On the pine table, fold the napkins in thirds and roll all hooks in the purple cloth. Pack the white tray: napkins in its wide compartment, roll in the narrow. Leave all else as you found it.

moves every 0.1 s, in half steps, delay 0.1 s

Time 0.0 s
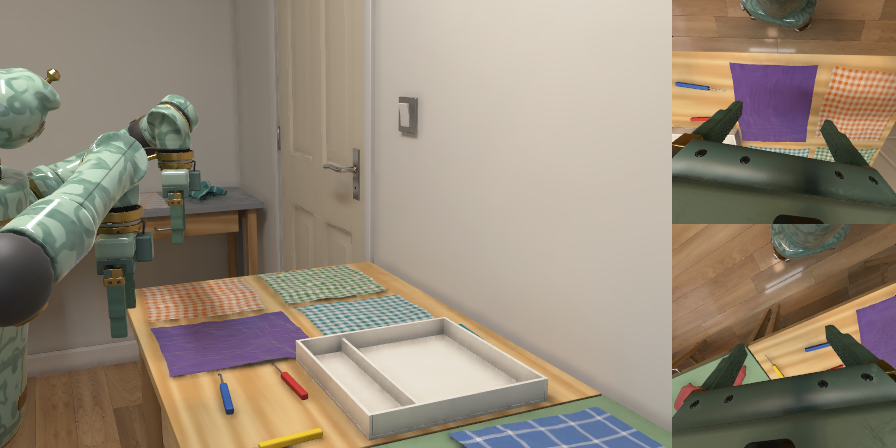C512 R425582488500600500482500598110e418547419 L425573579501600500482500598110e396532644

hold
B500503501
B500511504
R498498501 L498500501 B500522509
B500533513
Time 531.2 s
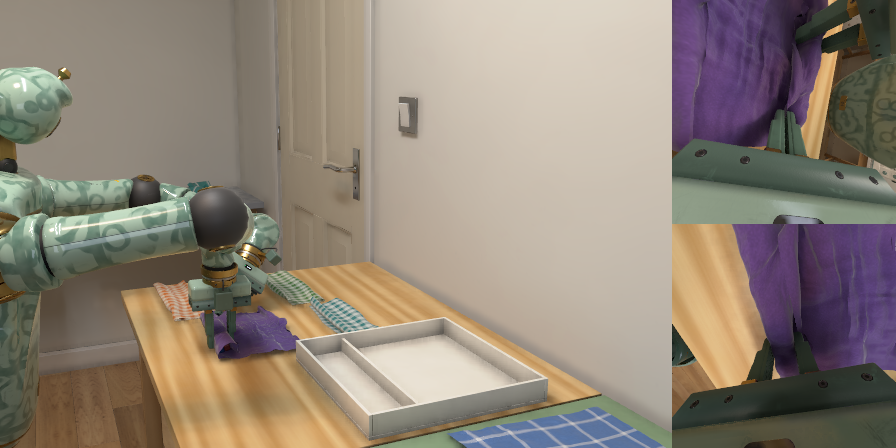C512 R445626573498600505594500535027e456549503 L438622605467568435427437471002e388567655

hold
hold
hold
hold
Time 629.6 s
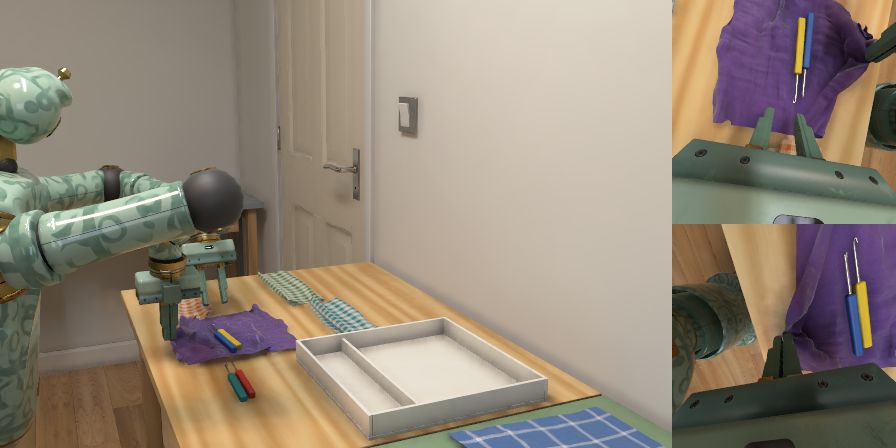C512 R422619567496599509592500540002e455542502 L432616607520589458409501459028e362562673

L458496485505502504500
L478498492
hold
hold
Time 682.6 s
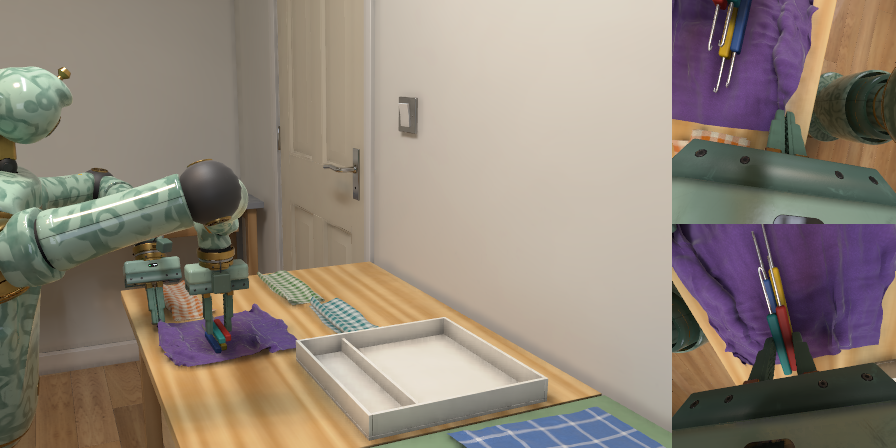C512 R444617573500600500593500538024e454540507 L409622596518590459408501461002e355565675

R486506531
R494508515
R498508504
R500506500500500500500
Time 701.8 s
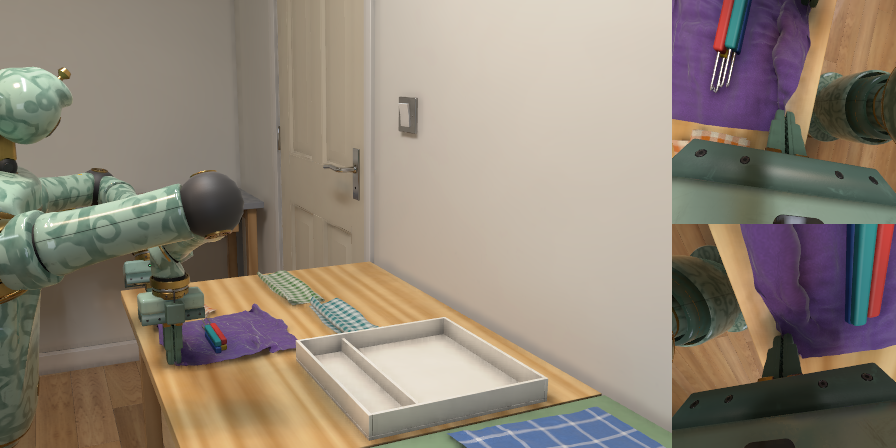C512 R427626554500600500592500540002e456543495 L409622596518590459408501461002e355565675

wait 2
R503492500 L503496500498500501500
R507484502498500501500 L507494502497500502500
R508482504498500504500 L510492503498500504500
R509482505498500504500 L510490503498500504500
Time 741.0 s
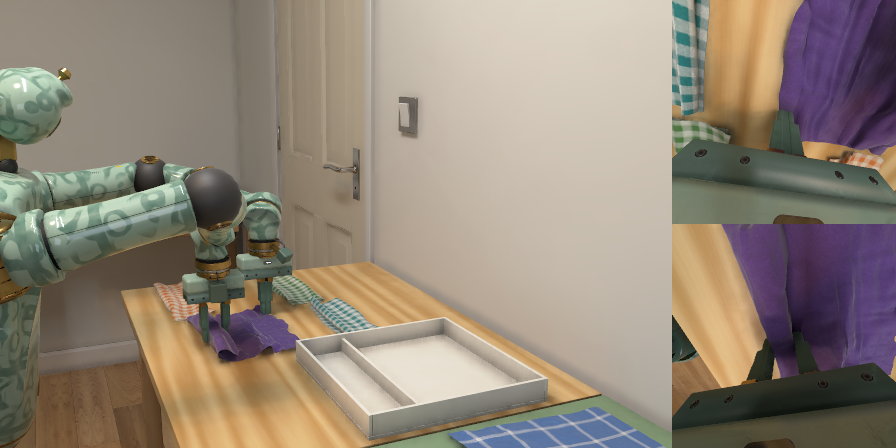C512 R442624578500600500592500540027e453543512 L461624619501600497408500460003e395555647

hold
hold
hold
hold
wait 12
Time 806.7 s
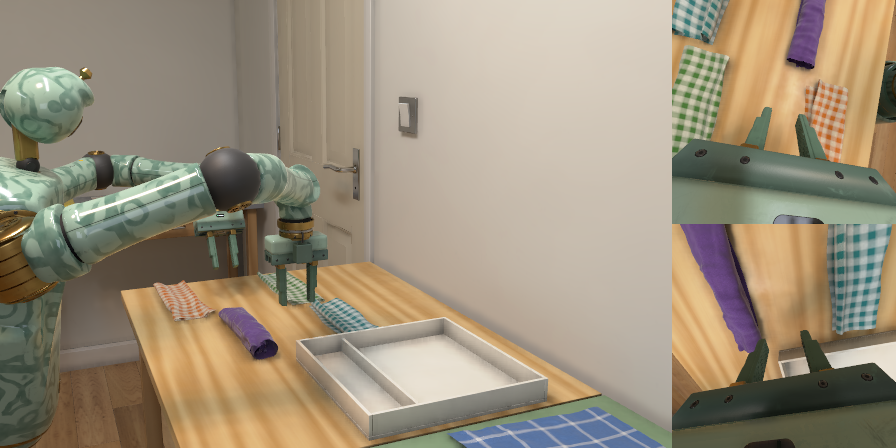C512 R484604575500600500592500540046e463536508 L438606644520587455408500461035e356555681

B520499499
B520499500
B520499500
B520499499
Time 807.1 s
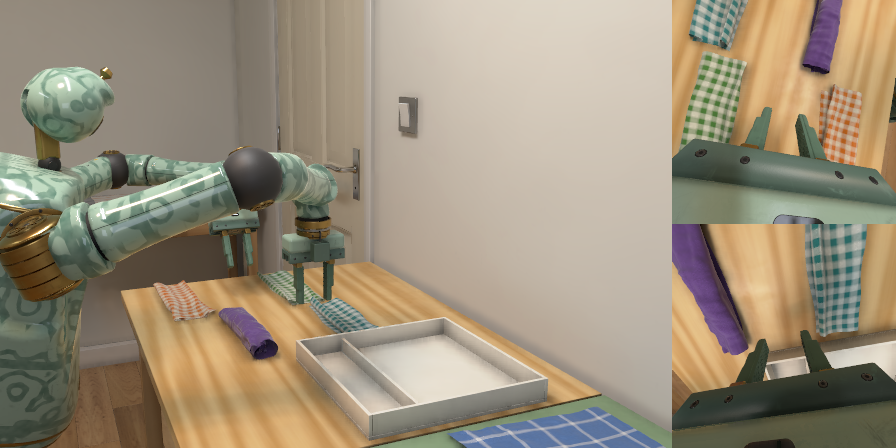C512 R492604578500600500592500539046e471536511 L446606647520587455408500461035e364555684

B519499499
B518499500
B517499500
B516499499
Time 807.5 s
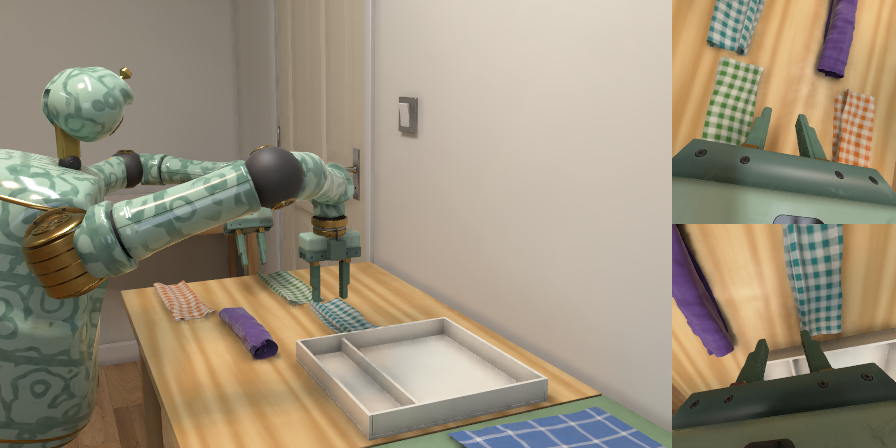C512 R499604581500600500592500539046e478536513 L454606650520587455408500461035e372555686

B514499499
B512499500
B509500500
B507500500
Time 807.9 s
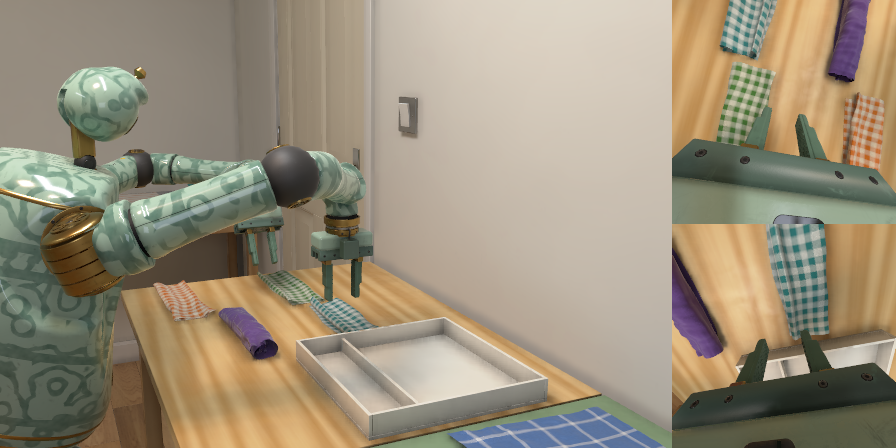C512 R504604582500600500592500539046e483536515 L459606651520587455408500461035e377555688

B505500500
hold
hold
hold
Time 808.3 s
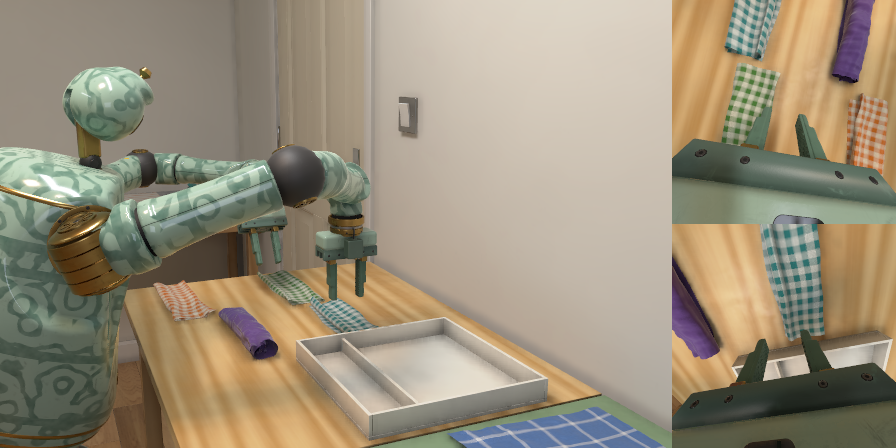C512 R505604583500600500592500539046e484536516 L460606652520587455408500461035e378555689

R502502499500516500500 L509502493502486509500
R506506501500530500497 L522506486503474518500
R508506501500536500500 L529508482506468521500
R508506501500536500500 L529506482505466519500
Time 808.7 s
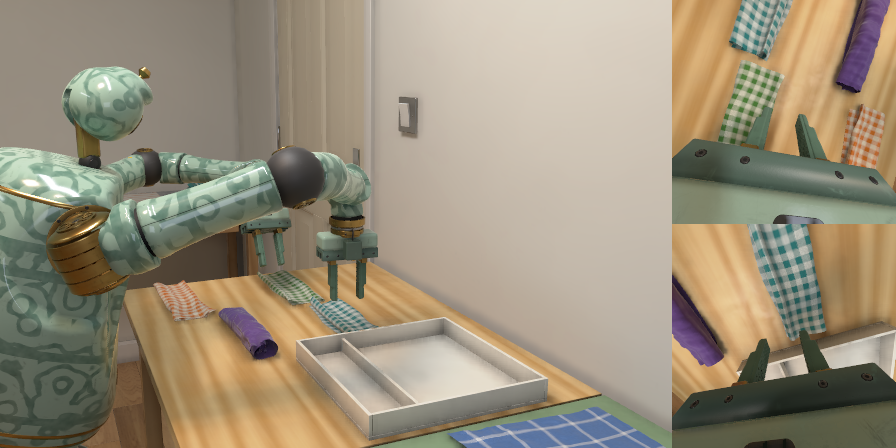C512 R506605583500600500597500523043e484537516 L464607650517590459415492447035e384554687

R506506501500536500500 L527506482506466518500
R506506501500536500500 L525508483506466518500
R508506501499538498500 L527508482506466518500
R508506501499538498497 L528508484507466515500
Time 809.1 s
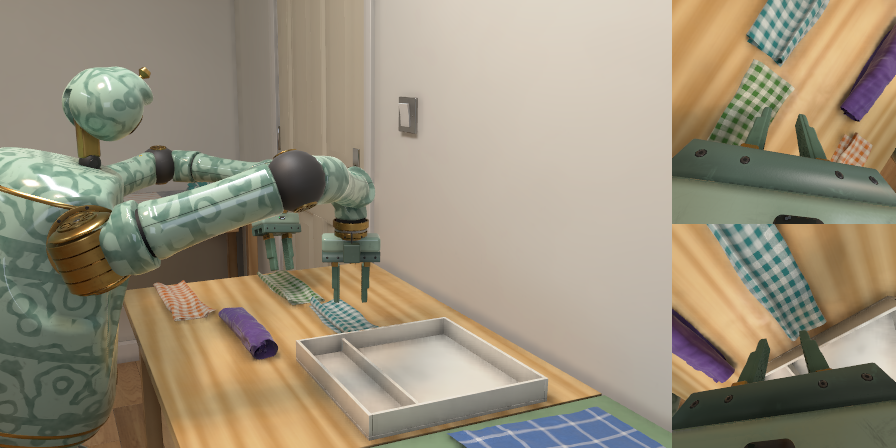C512 R508607583500600500600500495043e484538517 L470609646514593467433484427035e393553684

R506506501500536500500 L528506484507466515500
R506506501500536500500 L528506484507466515500
R507506502502536499500 L527506482508464514500
R507506502500536500500 L525508483508464514500
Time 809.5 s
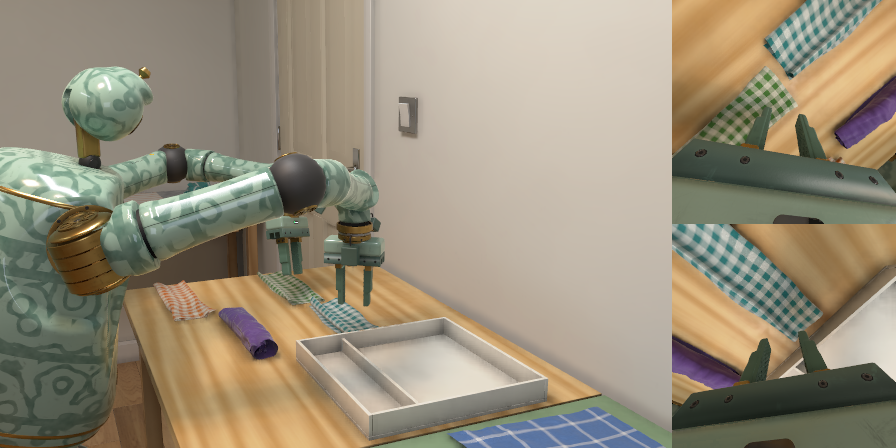C512 R510609584500600500595500469040e485539518 L476611643511596475456482412035e402551680

R506506501500536500500 L527506482507464512500
R506506501499536498497 L528508484509464511500
R507506499499536498497 L528508484509464511500
R507506499500536500500 L527506482509464511500
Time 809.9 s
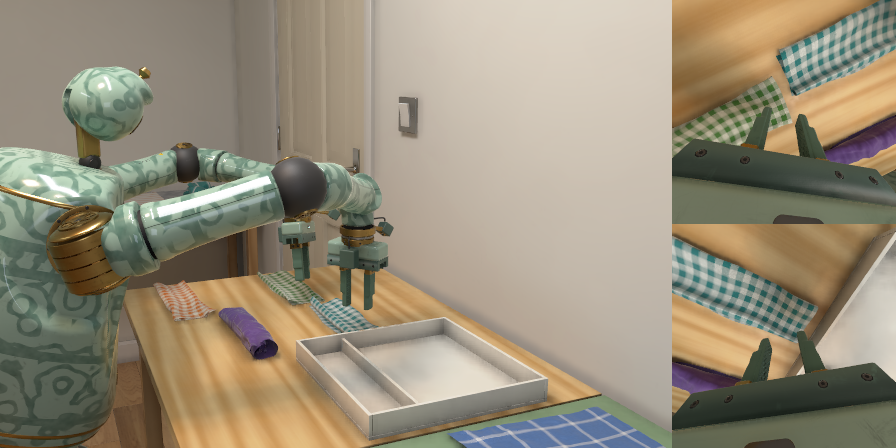C512 R511610584500600500583500445037e485541519 L482613639507598483482484403035e411550674

R508506501500536500500 L527506482510464510500
R508506501502536499500 L526506485509466508500
R506506501500534500500 L526506485511466507500
R506504501500532500500 L523508484511468507500
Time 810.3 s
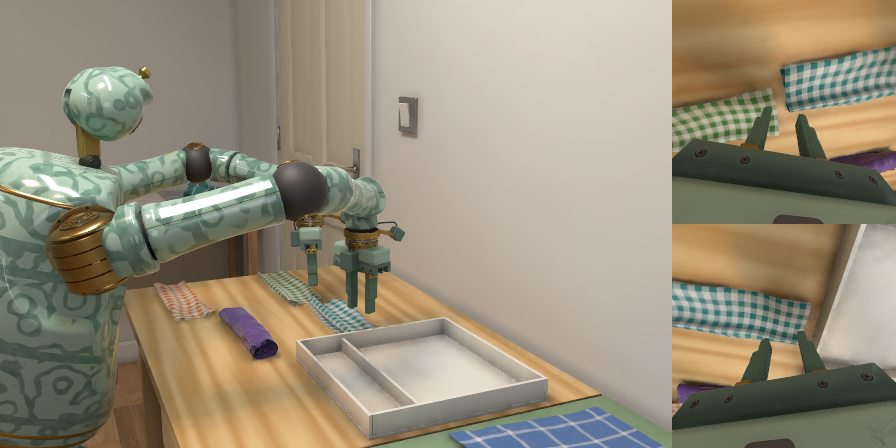C512 R513612584500600500566500425037e485543520 L488615636504599491509490401035e419550666

R506504501499530498500 L522506486509470505500
R504504502499528498497 L519504488508474504500
R503504500500524500500 L516504488505476504500
R503502500500518500500 L514504489505480504500
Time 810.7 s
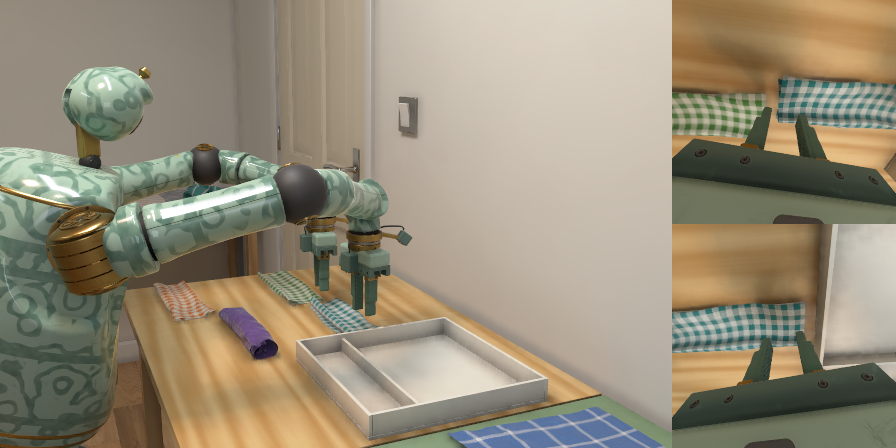C512 R514613584500600500549500413034e485544521 L492616633501600497530496405035e425550660

R503502500500514500500 L512502493504484502500
R500500500500512500500 L508502494506488501500
R500500500502508499500 L505500496503492500500
R500500500502506499500 L503500498
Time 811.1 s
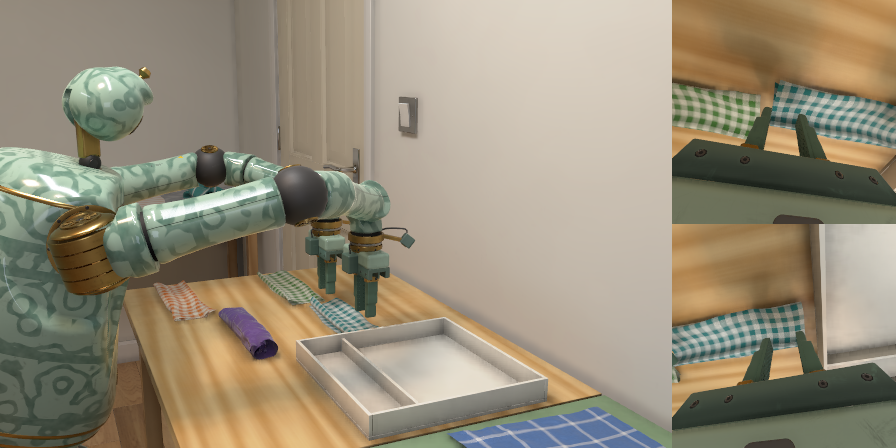C512 R515613585500600500541500409034e485544521 L494617632500600500539500408035e427550656

L502498499500498500500
L499498498
hold
R499498498
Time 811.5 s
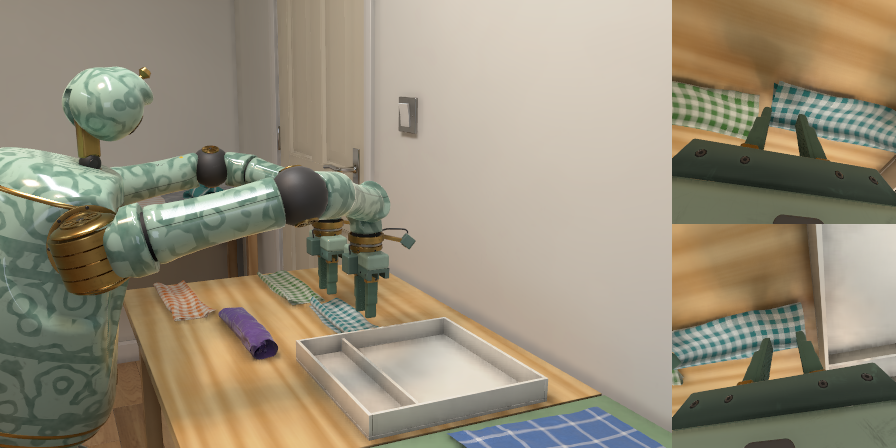C512 R515614585500600500539500408034e485544521 L494617632500600500540500408035e428550656

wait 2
R499500498 L499500498
R499504498 L499504498
R500510497 L500506497
R500510497 L502506496
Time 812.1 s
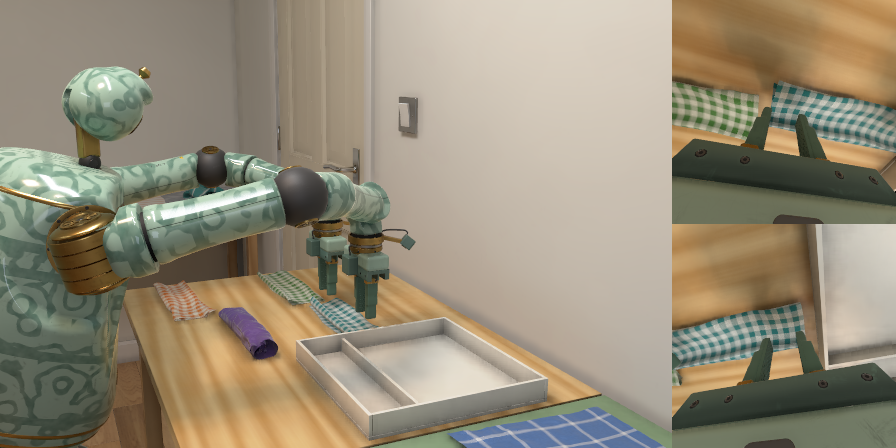C512 R515615584500600500540500408034e485545521 L495618632500600500540500408035e428551656

R500510497 L501506494
R499508496 L499504496
R499510496 L500504497
R500510497 L500506497
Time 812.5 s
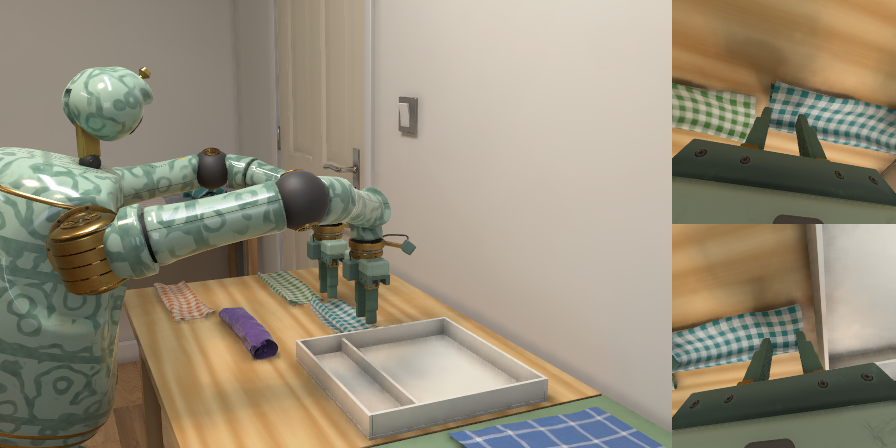C512 R515617584500600500540500408034e486546520 L495619631500600500540500408035e428552655

R500510497 L500508497
R500510497 L500506497
R499510496 L498506497
R500510497 L498506497
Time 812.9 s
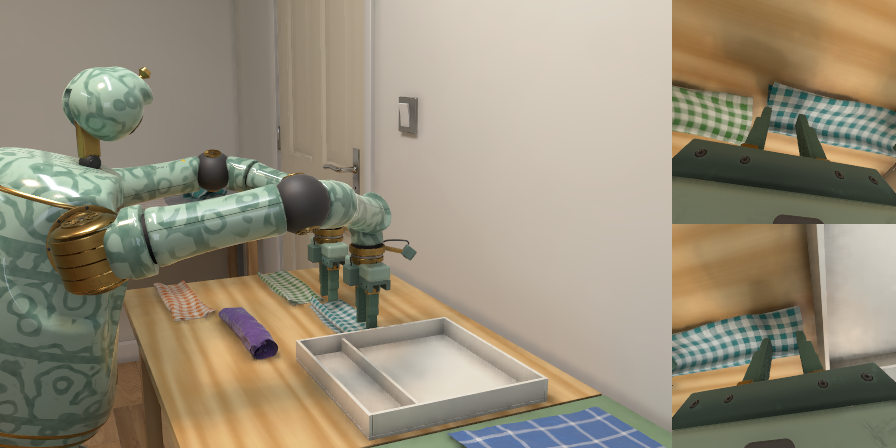C512 R516620583500600500540500408034e486548520 L495621630500600500540500408035e429553655

R499510498 L499506498
R499510498 L502506499
R499510498 L500508500
R499510498 L499508498
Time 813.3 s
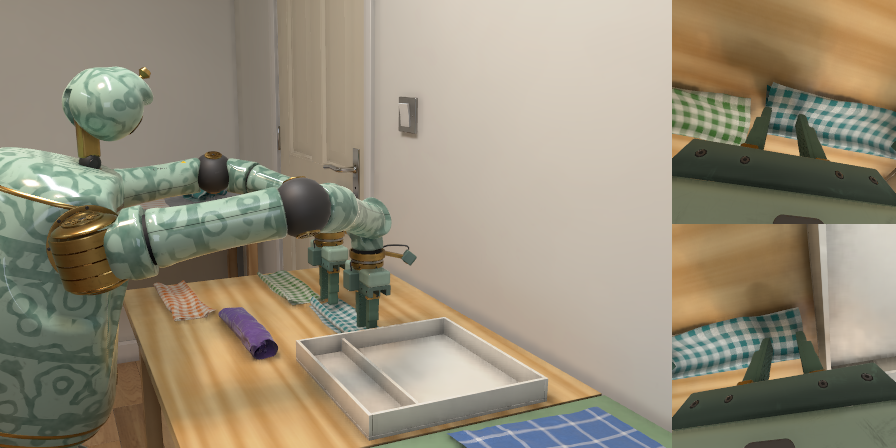C512 R516622583500600500540500408034e486549520 L495622630500600500540500408035e429554655

R498510501 L497508500
R500510500 L499506498
R500508500 L500506500
R499504498 L499506498
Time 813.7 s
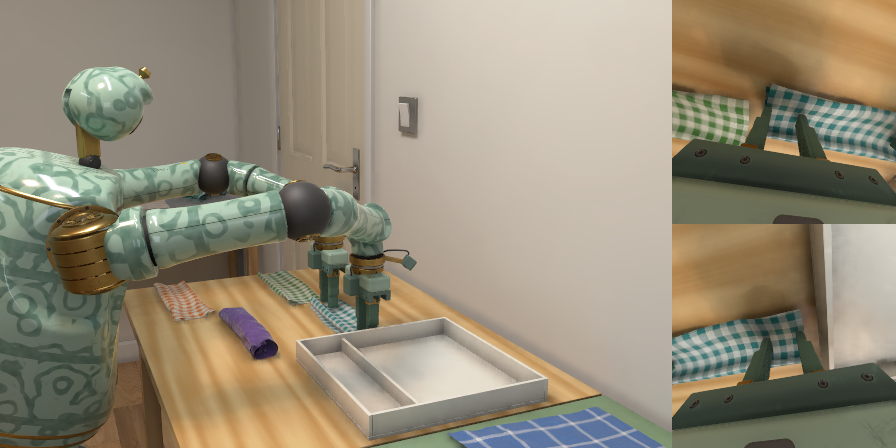C512 R516624583500600500539500408034e486550520 L495624630500600500540500408035e429555655

R497502500 L497504500
L497500500500500500497
hold
hold
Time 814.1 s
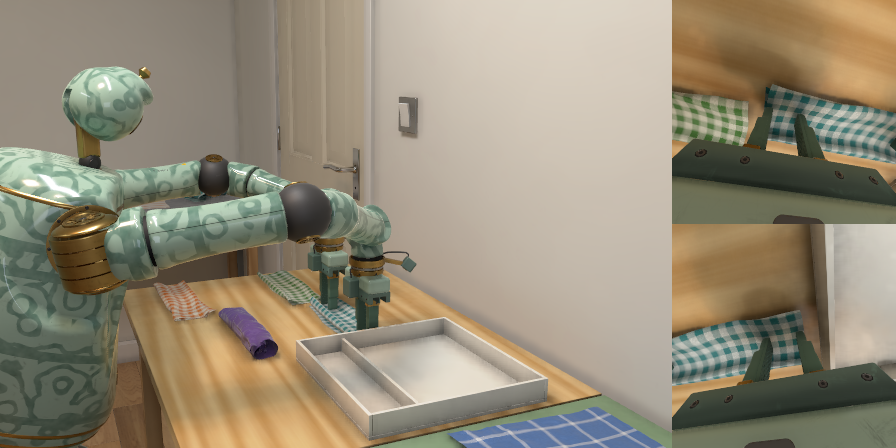C512 R516625583500600500540500408034e487551520 L495625630500600500540500408032e429555655

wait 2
R500500500 L500500500
R500502500 L500502500500500500503
R499504498 L499504498
R499506498 L499506498
R499508498 L497506500502500499497
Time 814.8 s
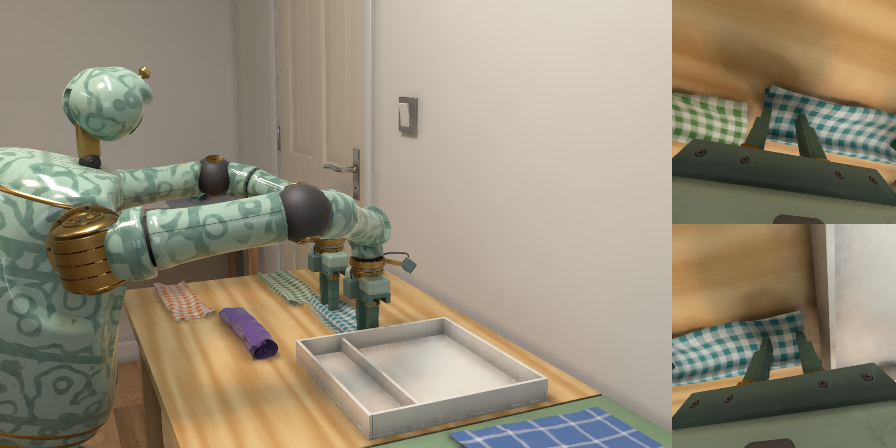C512 R516625583500600500540500408034e487551520 L495626630500600500540500408035e429556655

L498508501
R498506501498500501496 L500506500500500500497
L500506497
R497508502500500500496 L502506496498500501496
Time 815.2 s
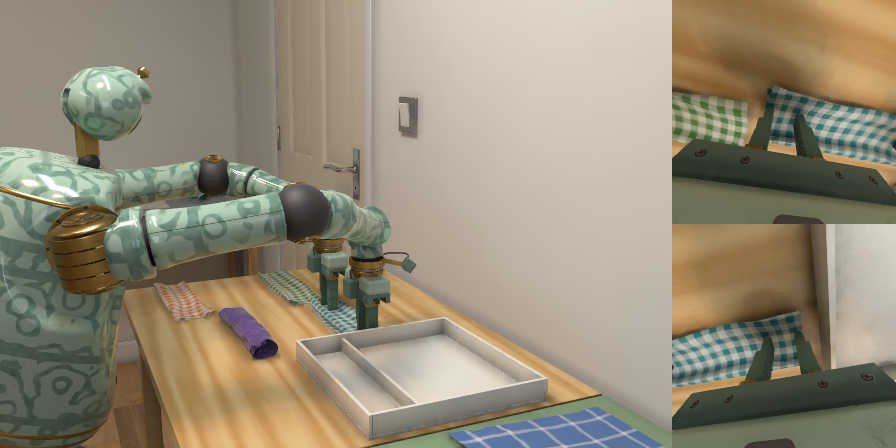C512 R516625583500600500539499408030e486551521 L495626630500600500540500408029e429556655

R495508504 L501506494
R496506505501500502496 L501506494500500500496
R496506505 L501506494
R496506505500500500496 L504506495500500500496
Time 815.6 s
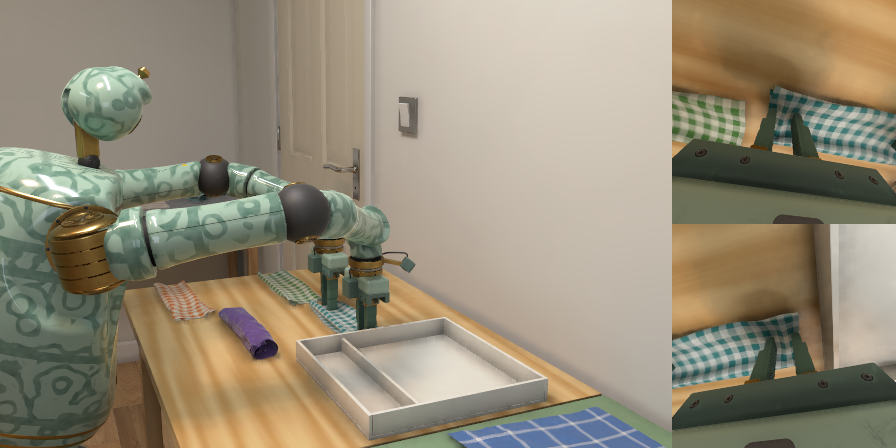C512 R515625584500600500539500408023e486551521 L495626629500600501540501408022e430556654

R496508505 L502506493
R496508505498500501496 L501506494498502501496
R495506504500500503500 L502506496
R495506504501500502496 L502506496500500500496
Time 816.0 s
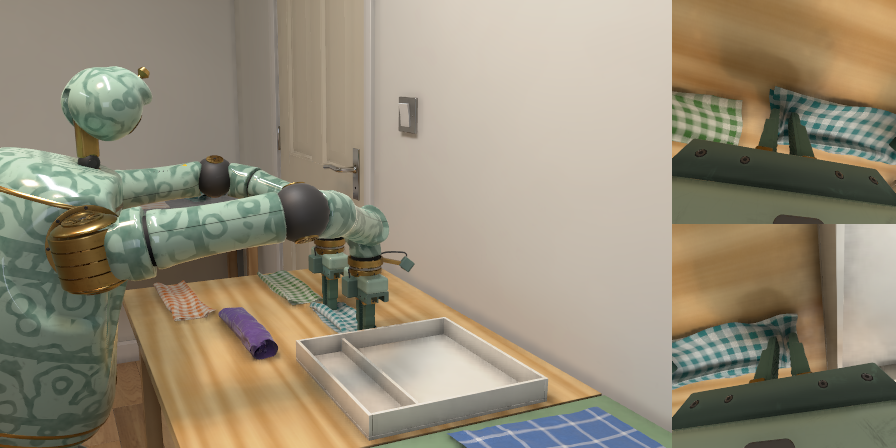C512 R515625585500600499539499408015e486551522 L496626628500600500539500408014e430556653

R496508505 L501506494
R496506505500500500497 L501506494500500500497
L502506496
R498508504501498502497 L502506496497500500497
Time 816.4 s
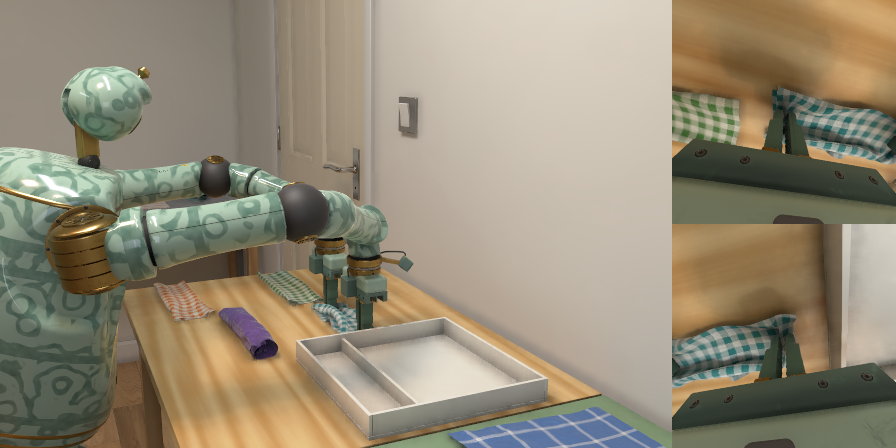C512 R515625586501600500539499408007e486551523 L496626627500600501539501408006e431556652

R496508505 L501506494
R496506505500500500500 L502506496
hold
R498508501498500501497
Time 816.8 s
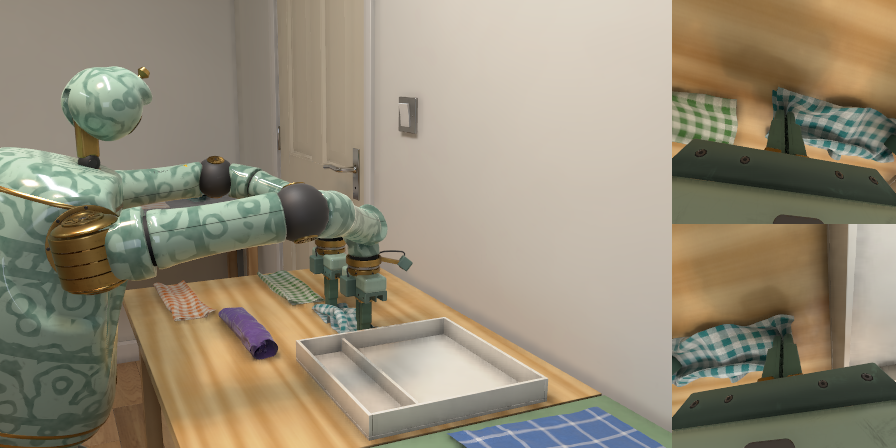C512 R514625586501600500540500408002e486551523 L497626627500600500540500408002e431556652

L499506498500500500505
hold
R497508500501500502505
hold
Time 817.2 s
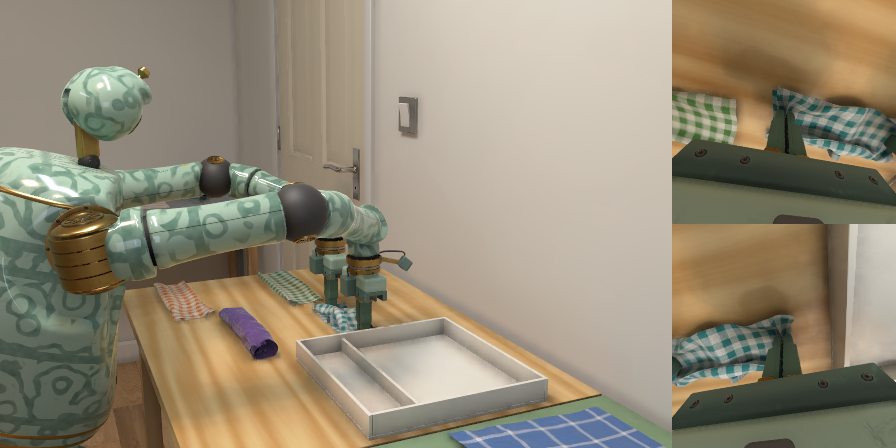C512 R514625586500600500539500408002e486551524 L497626627500600500540500408002e431556652

hold
hold
R500486500 L503486500
R503466500 L504466502
R503454500 L504452502
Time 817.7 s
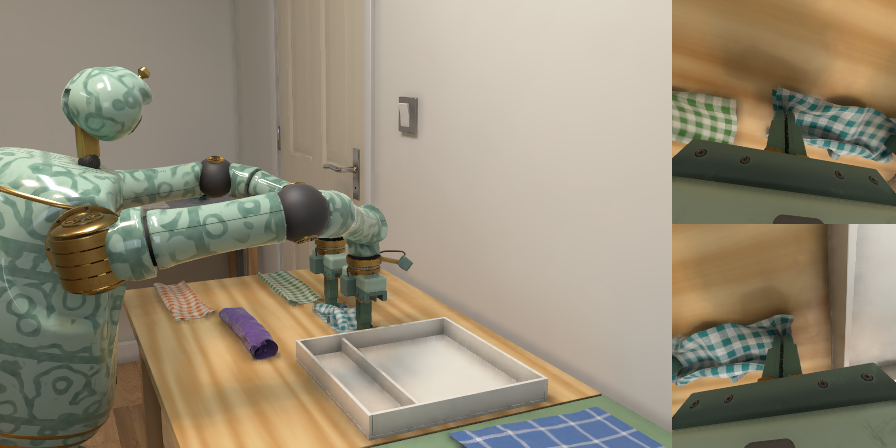C512 R515624586500600500540500408002e486550523 L497624627500600500539500408002e431554652

R502452499 L501452502
R502458499 L501456502
R503462500 L501462502
R501468502 L501466502
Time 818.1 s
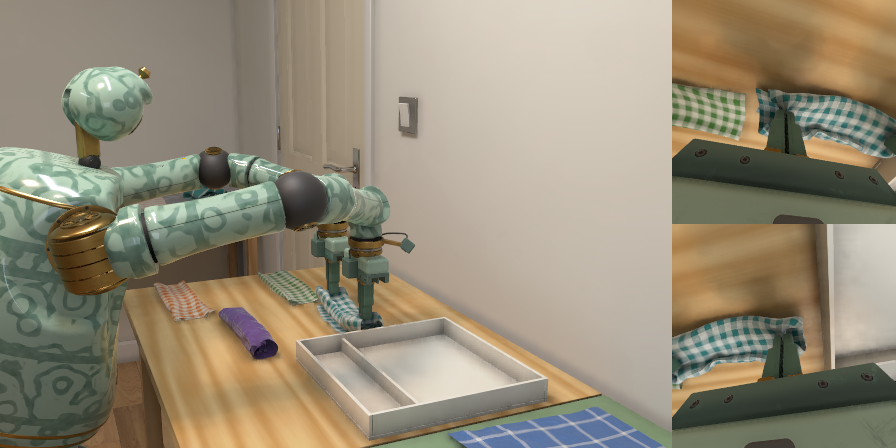C512 R515614586500600500540500408002e485545523 L498614627500600500540500408002e430549652

R501470502499500498500 L501470502
R502476499 L501476502
R502480499 L500482500
R502486499 L500488500
